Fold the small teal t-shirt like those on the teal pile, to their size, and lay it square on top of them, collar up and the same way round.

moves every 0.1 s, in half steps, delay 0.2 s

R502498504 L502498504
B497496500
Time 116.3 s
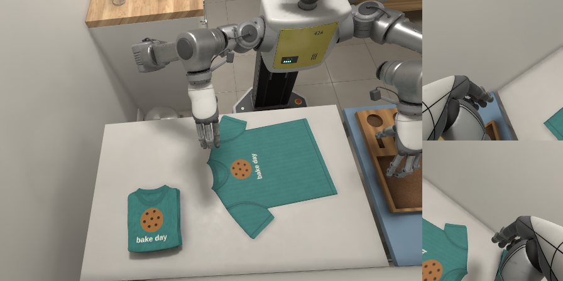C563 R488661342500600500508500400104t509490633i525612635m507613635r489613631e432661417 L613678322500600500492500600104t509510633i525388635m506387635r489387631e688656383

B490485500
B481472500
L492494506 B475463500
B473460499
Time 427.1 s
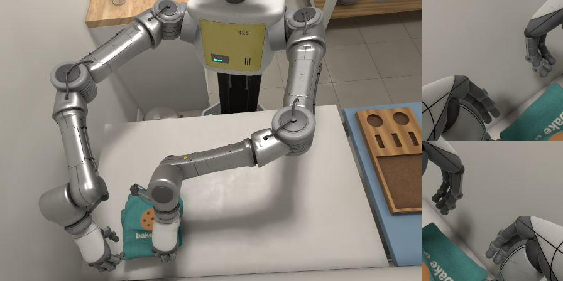C563 R412695263507600502534500406032t515526634i525575635m507575635r488576631e389637372 L451694267492600500507500600033t515474634i525425635m506425635r489425631e541642327

R472476543499488504500 L536478541501518496500
R473478545499488504500 L536480543501516496500
R474480549501490504500 L537482547501516496500
R475482553501490504500 L536484552501518496500
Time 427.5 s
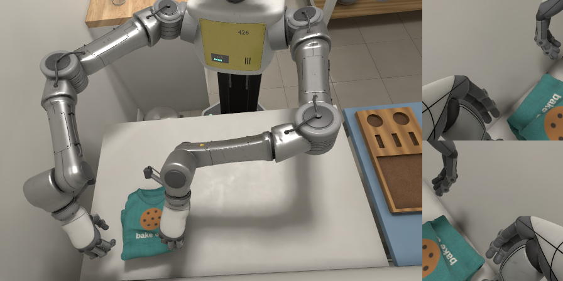C563 R405689273504600501544499410032t515526634i525575635m507575635r488576631e380633382 L459688277495600500521501598033t515474634i525425635m506425635r489425631e555636325

R477484554498490502500 L536486554501518496500e545484500
R477488554498490502500e474490538 L536490552501516496500e544484503
R480490547498492502500 L531494547499512496500
R486492540498494502500 L525496540500510498500
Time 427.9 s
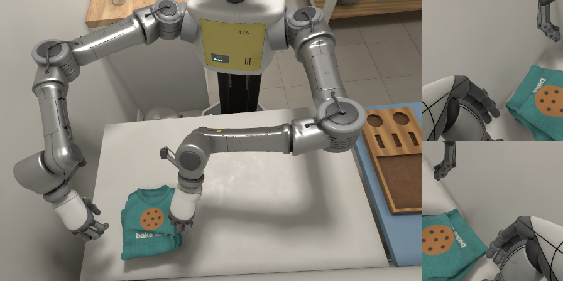C563 R399686284501600500550500414032t515526634i525575635m507575635r488576631e372631392 L467685288498600500533501594033t515474634i525425635m506425635r489425631e567632324

R490498529500494502500 L519498529502508498500
R494498520 L512498520502506498500
R498498511 L506498511
hold
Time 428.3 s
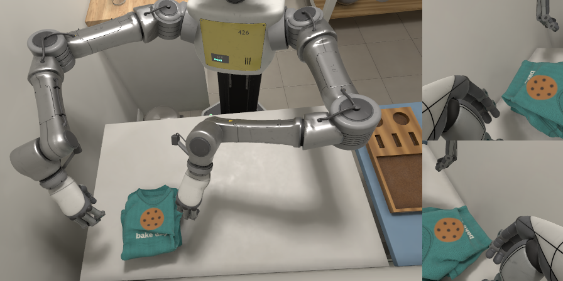C563 R396685290500600500554500416032t515526634i525575635m507575635r488576631e369630398 L471685294499600500539501592033t515474634i525425635m506425635r489425631e572631325

R503496503
hold
Rt500498500i500502500m500502500r500502500 Lt500502500i500498500m500498500r500498500
R506498499t499497500i500503500m500503500r500503500 L500498498t500503500i500497500m500497500r500497500
R509500494 L495500495500498500500r500497500
R514500487500502500500 L487500488500496502500
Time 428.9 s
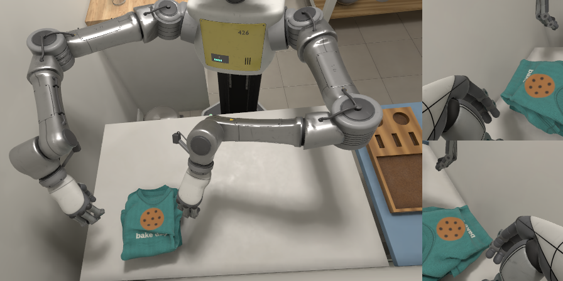C563 R396685291500600500554500416035t514525634i525576635m507576635r488577631e369630398 L471685295500600500539500592035t514475634i525424635m506424635r489424631e571631325

R519502482502504500500 L482500481500494502500
R524506476502506498500 L474504475500492502500
R529508471502508498500 L469508472503492503500
R530512469503510497500 L467512468503490503500
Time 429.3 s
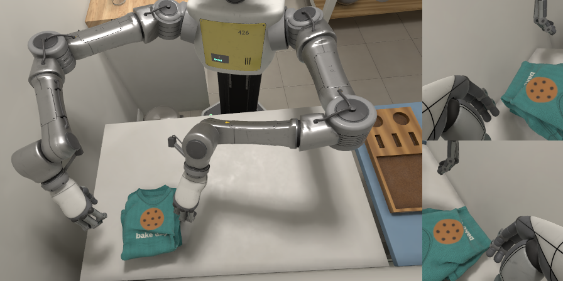C563 R399686287501600501552500415038t514523634i525578635m507578635r488579631e371631394 L467685291499600501536500593039t514477634i525422635m506422635r489421631e566633324

R532514470504508499500 L467514468501490504500
R531518473502508500500 L467518470501490504500e453514502
R531520473502508498500 L469520472501490504500
R529520475502508498500 L472522473501490504500
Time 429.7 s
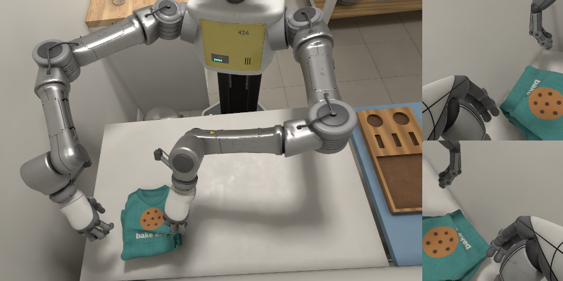C563 R404689281503600504547502412038t514523634i525578635m507578635r488579631e375632388 L460688285497600503530498595039t514477634i525422635m506422635r489421631e559635324

R528522480504508499500e528512467 L474524473501490504500
R526524480504510499500e529510465 L476526474501490504500
R527528482502510498500e526514468 L479528478503490503500
R525530484502508498500 L480534482503490503500
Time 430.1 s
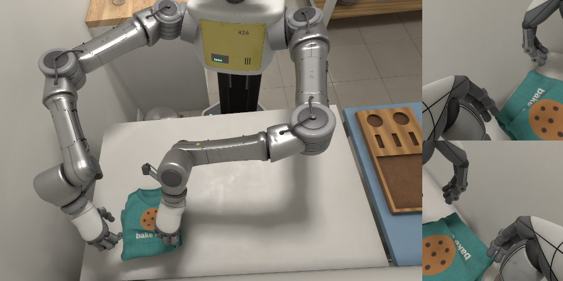C563 R410694275505600506542503409038t514523634i525578635m507578635r488579631e380634381 L453693278495600504523497597039t514477634i525422635m506422635r489421631e549639325

R522532487502508500500 L482536483501492504500
R520530489502506500500 L487534486500494502500
R517524492502504500500 L492530490500494502500
R512518497502504500500 L495522495500494502500
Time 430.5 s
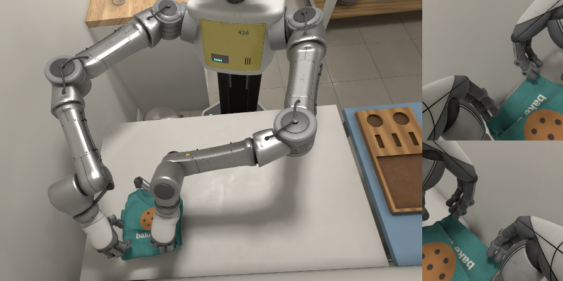C563 R416702271507599508535505406038t514523634i525578635m507578635r488579631e385638375 L447702273492599507516495599039t514477634i525422635m506422635r489421631e540645327

R508510500 L498514498
R506504501 L500506500
hold
hold
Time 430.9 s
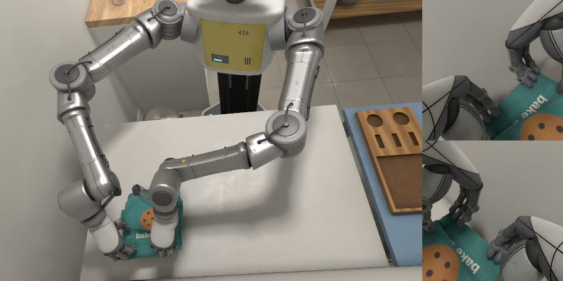C563 R418706270507599509533506406038t514523634i525578635m507578635r488579631e386640374 L445707271491599507513494599039t514477634i525422635m506422635r489421631e537648328

hold
R503498503 L502498502
R503502503500502500500 L502502502
R502506502i500501500m500501500 L502506502500500502500
R502508502 L502508502
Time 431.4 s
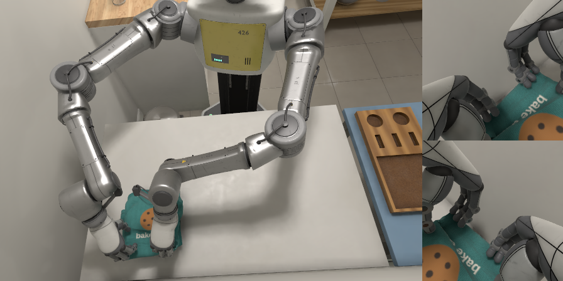C563 R418707270507599509533506406038t514523634i525578635m507578635r488579631e386640374 L445707271491599507513494599039t514477634i525422635m506422635r489421631e537649328

R504510501t500498500i500502500m500502500r500502500 L502510500t500502500i500498500m500498500r500498500
R502510500 L502510502
R502508500498502500500t500498500i500502500m500502500r500502500 L502508502t500502500m500498500r500498500
R502508502 L502508502i500499500
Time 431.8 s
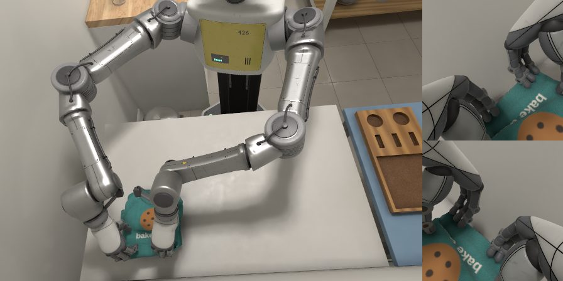C563 R418709269508599509532506406041t514522634i525579635m507579635r488580631e387642374 L445710271491599507513494599041t514477634i525421636m506421635r489420631e537650328

R502508502t500498500i500502500m500502500r500502500 L502508502t500502500i500498500m500498500r500498500
R502510500t500498500 L502508500t500502500
R504508499 L504508499
R504508499t500498500i500502500m500502500r500502500 L504508499t500502500i500498500m500498500r500498500
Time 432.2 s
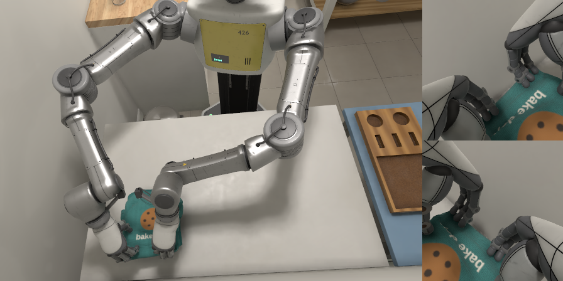C563 R418711269508599508531506405045t514521634i525582635m507581635r488582631e387643373 L445712271491599507513494599044t514479634i525419636m507419635r489418631e537652328

R504510499t500497500 L504508499t500502500
R504510499 L502508500t500502500
R502512498m500503500 L504508499
R502514498t500499501 L503510497t500502500i499499500
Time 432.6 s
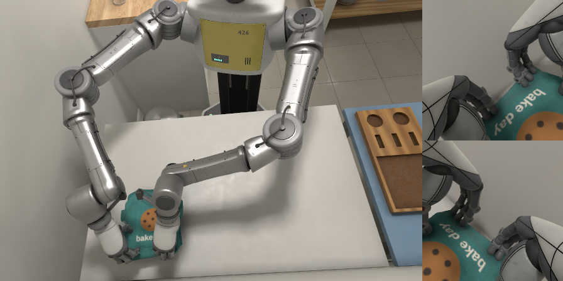C563 R418713268508599508531505405048t513518634i525583635m507582635r488584631e388644373 L445714270490599507513494599048t513481634i525417635m507417635r488416631e536653328

Rm499504501 Lt500502501
Rm499505502r501501500
R502500502 L502500500
R500502502m500505502 L502500502m500498501
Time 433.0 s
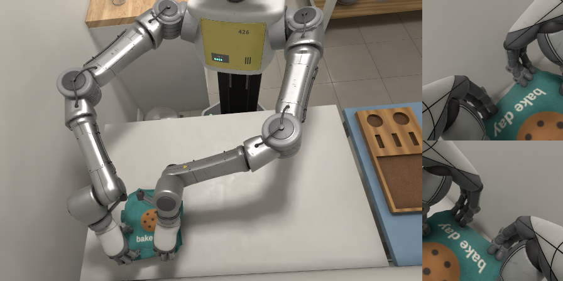C563 R418714268507599508531505405049t513517634i525583635m506581634r488584631e389645372 L445714270490599507513494599049t513482634i525417635m507417635r488416631e536654329

Rt500501500i500501500m500505502
hold
Rm500503501r499500500
Lt500500499i501499500
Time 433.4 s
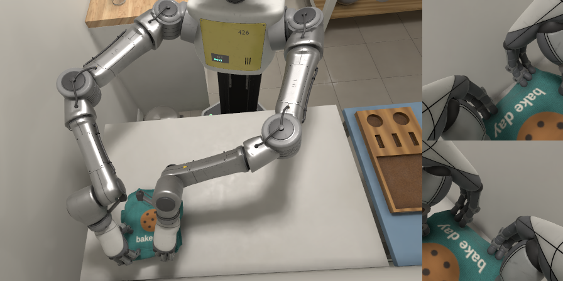C563 R418714267507599508531505405051t513517634i525583635m506584635r489584631e388645372 L445714269490599507513494599050t513483635i524417635m507416635r488416631e536654328

R503502505
R501496506m501501500 L503494503
R501488504t500501499 L503484503
R503476503500498500500 L504472501
R501464504 L505464503498500498500m500501499
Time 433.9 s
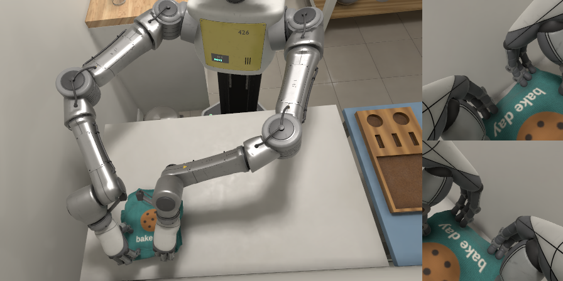C563 R418713268507599508531505405050t513518634i525584635m506585636r488584631e388644372 L445714270491599507513494599050t513482634i525416635m507416636r488416631e536653328

R496458509498496500500m500499500 L508460510498502498500i500501500
R491460514496492501500m500498499 L514460515498506498500m500501500
R482462520497490503500i500499500 L519462520497510497500
R477466525497490503500t500499501 L520468526497514497500
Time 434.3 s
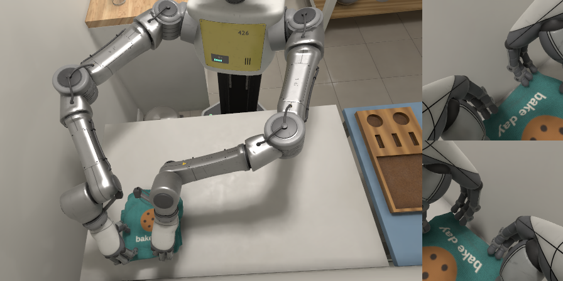C563 R417706269507599507534505406050t513519634i525584635m507585636r488584631e386641375 L446706271491599506514495599050t513482634i525416635m507416635r488416631e539648327

R477472527497488503500 L523472530497516497500
R477478527497488503500 L521476532497516497500e533482493
R479482527497488503500 L521480530498514498500e532480495
R479484527498488500500e487496515 L519482529498514498500e530488498
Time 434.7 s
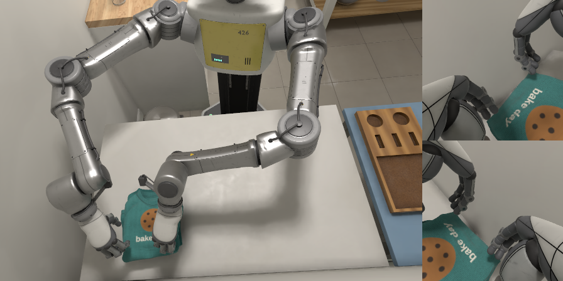C563 R412700273505600505541503409050t513518634i525583635m507584635r488584631e381639379 L450701275494600504523497597050t513482634i525417635m507417636r488416631e546645326

R484484528498486500500 L519484531500514498500
R482484529498486502500 L519486533500514498500
R482490530498488502500 L520490535500514498500
R482488530498486500500 L517488533500514498500
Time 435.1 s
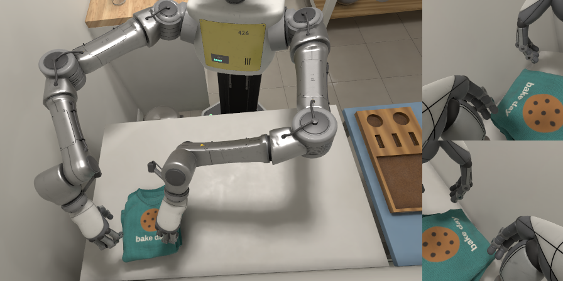C563 R407696279503600503551501414050t513518634i525583635m507584635r488584631e376637386 L454696282496600502534499594050t513482634i525417635m507417636r488416631e555641324

R482490530498486500500 L515490533500514498500
R486494528500488500500 L515492533500514498500
R489494525500490500500 L515496530500512498500
R492496520500490500500 L513496522500508500500
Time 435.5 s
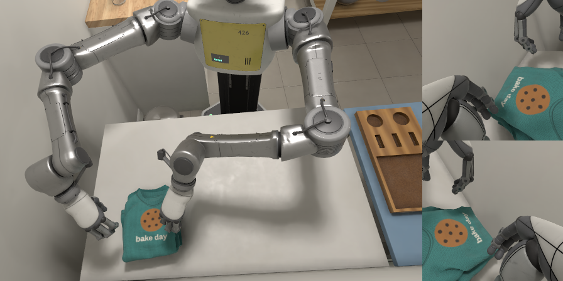C563 R403695285502600501558500419050t513518634i525583635m507584635r488584631e373637390 L457695289498600501543500590050t513482634i525417635m507417636r488416631e559640324

R493498514500494502500 L510498516500506500500
R496498509500496502500 L506498511
R501498506500498500500
hold
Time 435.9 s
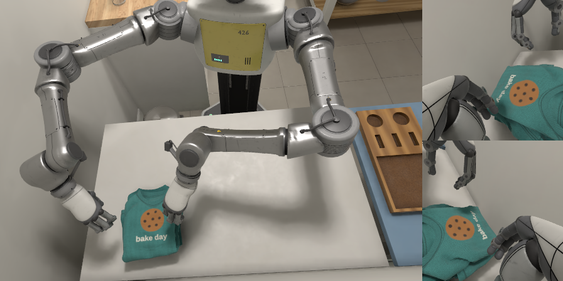C563 R400694289501600501564500423050t513518634i525583635m507584635r488584631e371637393 L460694294498600501550500587050t513482634i525417635m507417636r488416631e564640324

hold
R500498502500498500500t500501499r500499500 L505500503500504500500i500501500m500501500r500501500
R498498502500494500500r500498500 L507500503500508500500r500502500e508494500
R497500503500488502500t501508499i500496500m499499500 L509502504500512500500t500492499i499505499m500503499e510500500
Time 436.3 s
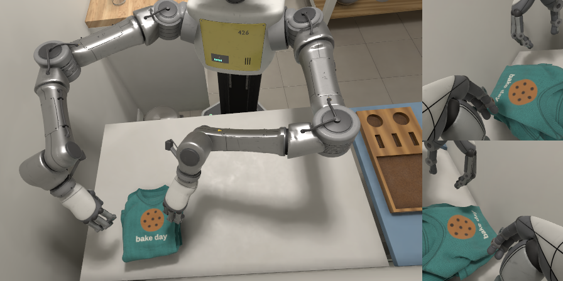C563 R400695289501600501564500423050t513518634i525583635m507584635r488584631e371637393 L460694294499600501550500587050t513482634i525417635m507417636r488416631e564640324

R497502503500484500500t500501500i500499500 L511502506500516500500t500499501i500501500m500501500e512506499
R492506502498482500500t500503500i500498500m500499500 L514508507500522500500t500498500i500502500m500502500e518506500
R490510502498478502500t500498500i500501500m500498500 L516512509500526500500t500501500i500499500m500499500
R490514502500476502500 L516514509500528500500i500499500
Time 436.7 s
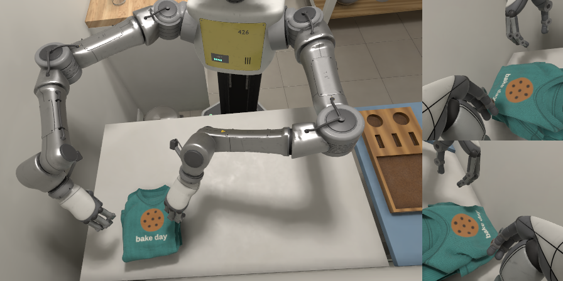C563 R398695289501600501571500430044t514522634i525581635m506583635r488583631e372639391 L461695295499600501559500581044t514479634i525419635m507419635r489418631e568639324

R490512502500474500500 L516514507500530500500t500501500m500499500
R492516502498474500500 L516518507500530500500
R490518502498476500500 L516518507498528500500
R493520504500476500500 L514520507500526500500
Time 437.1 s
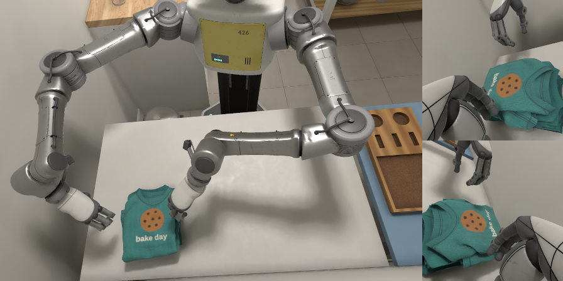C563 R395699289500600501583500445045t514521634i525582635m506581635r488583631e374643387 L464699296500600501575500566045t514480634i525419635m507418635r489418631e574641324

R495522503500478502500 L511522506500526500500
R497522503500478502500e529512465 L510524506500526500500
R497522503500478502500 L510524506500526500500
R497524503500478500500 L509526504500526500500
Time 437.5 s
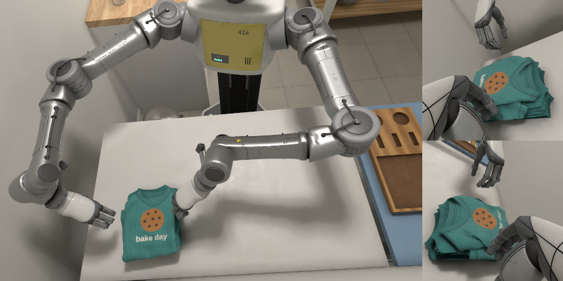C563 R393704290500600500592500461045t514521633i525582635m506581635r488583631e379647382 L467704297500600500587500549045t514480634i525419635m507418635r489418631e577643324

R499530504500480500500 L509530502500526500500
R500532502500482502500 L507532503500524500500
R500530502500484502500 L505530505500520500500e493506497
R501526504500486500500 L505526505500516502500
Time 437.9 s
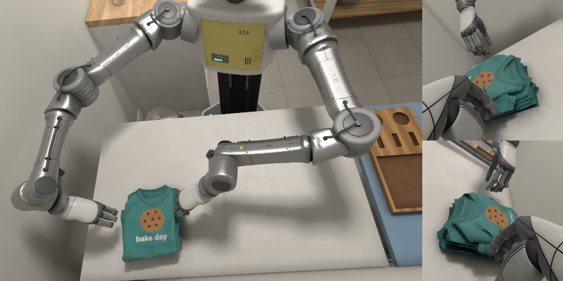C563 R392710290500600500597500476045t514521633i525582635m506581635r488583631e384651376 L468711298500600500595499530045t514480634i525419635m507418635r489418631e578646324

R501522504500488500500 L505522503500514502500
R503516503500492502500 L502516502500510500500
R503508505500496502500 L502510502500506500500
R503502505
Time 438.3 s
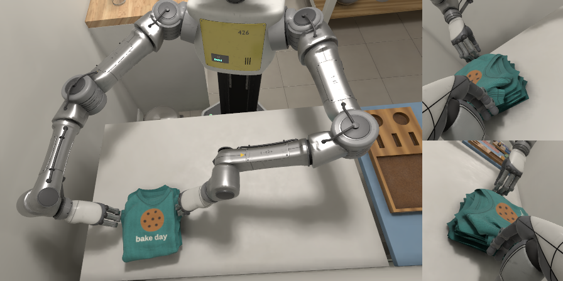C563 R392717289501600500599500486045t514521633i525582635m506581635r488583631e389654372 L469716298500600500598500518045t514480634i525419635m507418635r489418631e577647324

hold
hold
hold
hold
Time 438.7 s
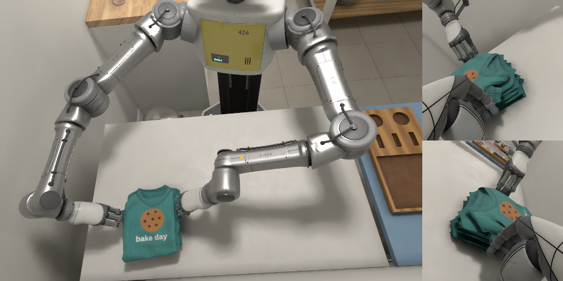C563 R392718289500600500599500487045t514521633i525582635m506581635r488583631e390654371 L469717298500600500599500517045t514480634i525419635m507418635r489418631e577647324

L498500502
R507496505 L497500503
R510498506 L495498503
R511498506 L492498502
R513498505 L492498500
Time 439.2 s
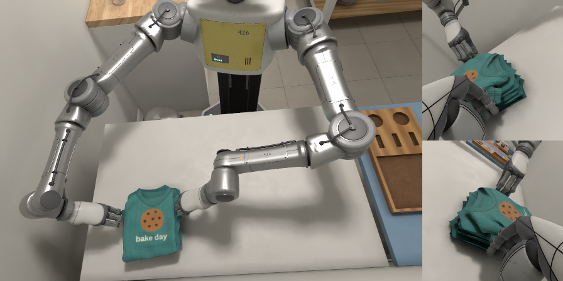C563 R392718290500600500599500487045t514521633i525582635m506581635r488583631e389654372 L468718298500600500599500517045t514480634i525419635m507418635r489418631e576648324

R513496505 L492498500
R513496505 L490498502
R511496504498500500500 L490498502
R511498504 L490498502
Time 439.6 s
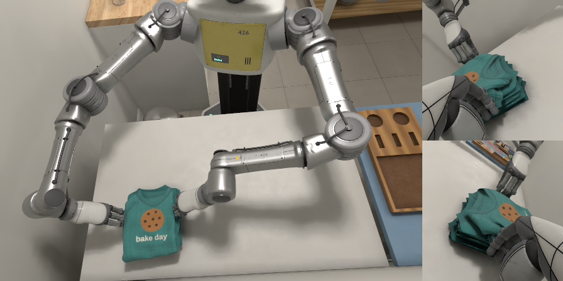C563 R395718290500600501599500487045t514521633i525582635m506581635r488583631e388654373 L465718298500600500599500517045t514480634i525419635m507418635r489418631e574648324

R511498506 L492498502
R513498505 L492498502
R513496503 L492498502
R513496503m500501501 L490500502
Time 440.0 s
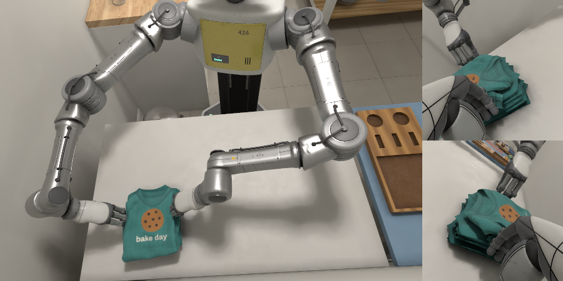C563 R396718290500600500599500487045t514521633i525582635m506581635r488583631e386655375 L463718298500600500599500517045t514480634i525419635m507418635r489418631e571648324

R513498503 L490500500
R511500504 L490500500
R513500503 L488500503
R500498502 L505500503i500496501m500494502
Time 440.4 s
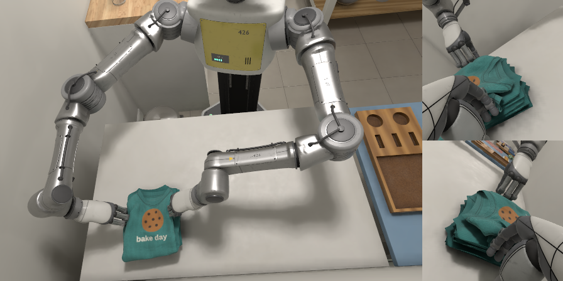C563 R398717290500600500599500487043t514521633i524578635m506580635r488583631e386655375 L461718297500600500599500517041t514480634i525422635m506423634r489418631e569649324

Ri501506501m501502500 Li500493501m500492502
Ri501505501m501502500 Li500494501m500493502
R503500503i501504501m500501500 Lm500493502
Li501495501
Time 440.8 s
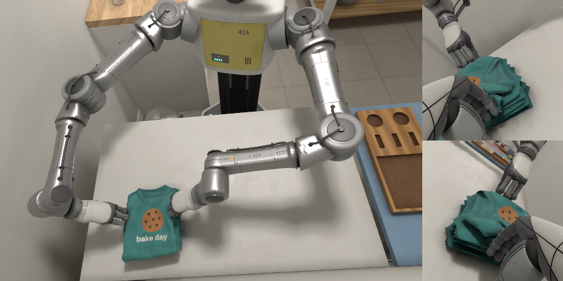C563 R398717290500600500599500487044t514521633i525580636m507582635r488583631e386655375 L461717298500600500599500517044t514480634i525420635m506420635r488418631e570649324

hold
Ri501504500 L498500502m500493501
R503496503500498500500i501505500 L498498502500498498500
R505494503 L497496503
L497496503
R507494503 L496496501i500495500m500494501
R507494505 L494496501
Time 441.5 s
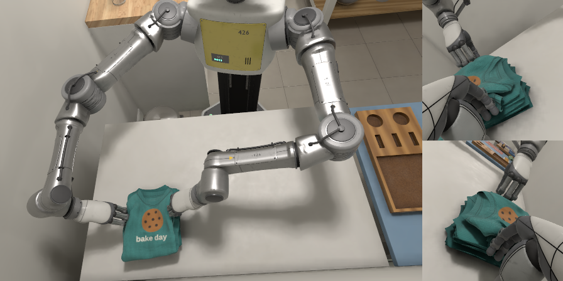C563 R398717290500600500599500488044t514521633i525580635m506582635r488583631e386655375 L461717297500600500598500518045t514480634i525419636m506419635r488418631e569648324

R509496504m500499500 L492496502
R511498504i500505501 L492498502i500495500
L494500501
Li501493500m500497500
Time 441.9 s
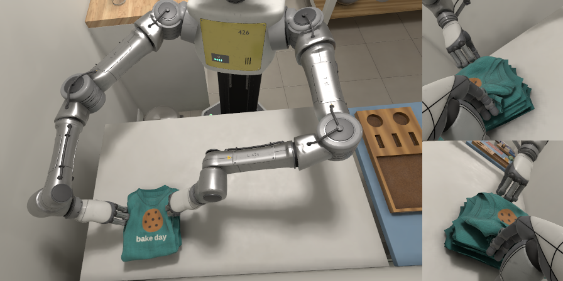C563 R399716290500600500599500488044t514521633i525580635m506581635r488583631e385654375 L460716297500600500598500518046t514480634i525420635m506416636r488418631e568648324

Ri501507501m500501500 Lm500498500
hold
Ri501507500 Lm500499500
Lm500500501
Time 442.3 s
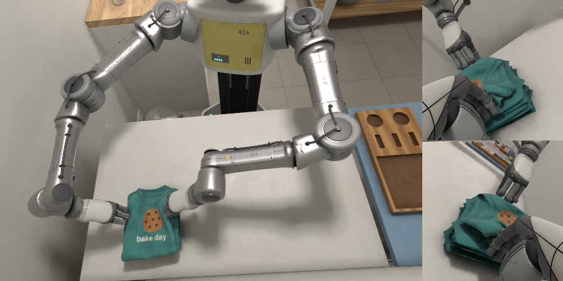C563 R399716290500600500599500488044t514521633i525581636m506581635r488583631e385654375 L459716297500600500598500518048t514480634i525416635m506416635r488418631e568648324

Li500499501
R505498503t499497501i500508500m500503500r500502500 L505500503t499504500i500495500m500496500r500495500
R500492502t499493501i500509500m500506500r500506500 L507494503t499508500i500491500m500491499r500492500
R496482501t498491500i500511499m500509500r500509500 L511486502t499508500i500489499r500491500
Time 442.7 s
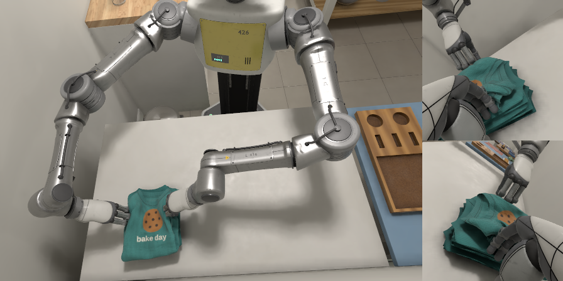C563 R399716290500600500599500488047t514521633i525585636m506581635r488583631e385654375 L459716297500600500598500518049t514480634i525415635m506416636r488418631e567648324

R494472501i500503500 L513476503500502500500i499493500m500497500r500495500
R494466501500504500500i499498500 L515468505500500500500i500501500
R495464503502508500500i499496500 L515464505500494500500i500504500
R495462505500510502500 L513462503500488500500i500504500
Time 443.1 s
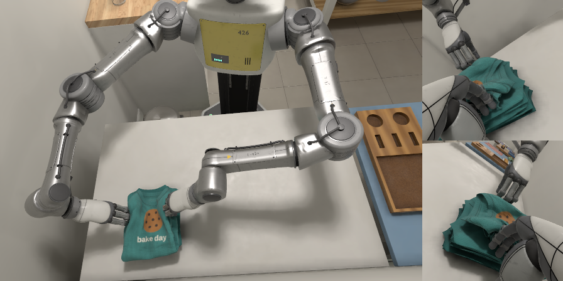C563 R398713290500600500599500488065t512512634i525596635m506590635r488591631e385653375 L460713297500600500599500517066t512488634i525404635m506408635r488409631e569646324

R497464505500514502500i500499500 L511464504500482500500
R499466504500516500500 L510466506500480500500
R501468504500518498500 L509470504500480500500
R501470506500518500500e486480513 L509472504500482500500e502480502
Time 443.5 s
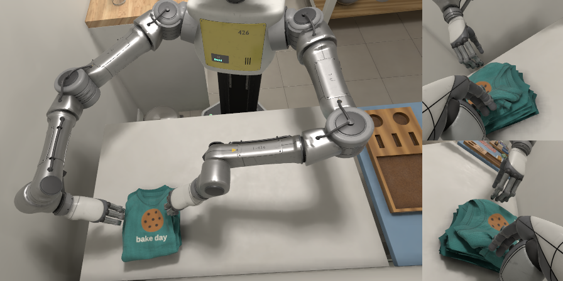C563 R397705290500600501598501478064t512511634i525591635m506591635r488592631e381649379 L463705298500600500596500527064t512489634i525409635m506409635r488409631e573641324

R502472508500516500500 L510474508500482500500e502480502
R502470508498516500500 L510472508500482500500e504490501
R502472510498518500500 L510474510500482500500e504492501
R503474512500518500500 L510474510500480500500
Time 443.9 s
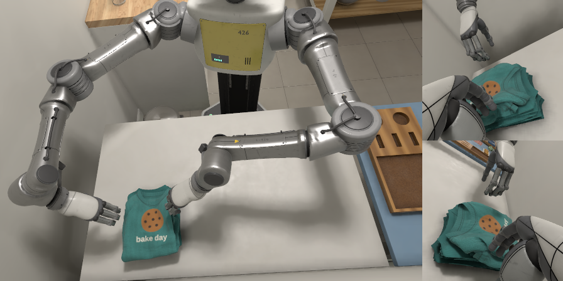C563 R396699291500600501594500466064t512511634i525591635m506591635r488592631e377644384 L465699299500600500591500541064t512489634i525409635m506409635r488409631e575637324

R503476512500518500500 L508476510500480500500
R503476514500518498500 L506476511500480500500
R503476514500518498500 L507476513500478500500
R501476516500520500500 L509478512500478500500
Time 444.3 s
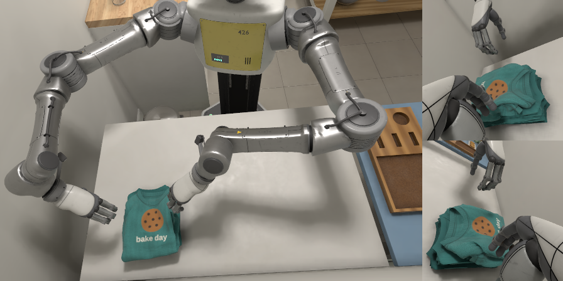C563 R396694293500600500588501453064t512511634i525591635m506591635r488592631e372641390 L466694301500600500584500554064t512489634i525409635m506409635r488409631e576635325

R501478516500520500500 L509480514500478500500
R504480518500520500500 L507480515500478500500
R504482518500520500500 L505482515500478500500
R502482518500520500500 L506484517500478500500
